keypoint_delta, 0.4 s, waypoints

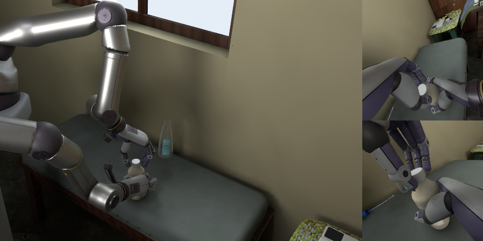R -107 933 1060, -21 54 81, 97 0 24, 50, tips 21 36 137, 26 90 141, 6 116 138, -18 116 134. L -95 830 1026, 0 100 -1, -98 0 -21, 40, tips 17 -23 137, 25 -79 138, 5 -79 138, -14 -80 134. Camera 989, 4 53 85, 100 -7 0

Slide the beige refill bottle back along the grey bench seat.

R500500500515501503486500496t503530490i499486500r500500500 L500500500521500465483499541t500500500i500500500m500500500
